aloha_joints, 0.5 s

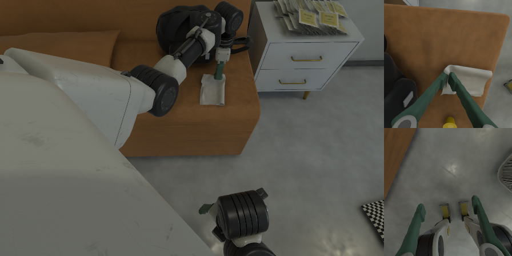R joints 43 -1 -54 113 0 -114 55, 352 19 469, -2 0 -100, 0 -100 0, 124. L joints 86 7 10 54 -17 -97 -45, 779 395 494, 1 1 -100, -77 -64 -1, 2. Torso joints 153. Camera 258 47 1111, 36 35 -86, 69 -72 0
[1.504, 0.123, 0.168, 0.935, -0.303, -1.685, -0.783, 0.01, 0.745, -0.022, -0.949, 1.969, -0.006, -1.991, 0.952, 1.00, 0.153]

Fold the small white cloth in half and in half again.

[1.504, 0.123, 0.168, 0.934, -0.303, -1.685, -0.783, 0.00, 0.745, -0.023, -0.949, 1.969, -0.006, -1.991, 0.952, 1.00, 0.153]
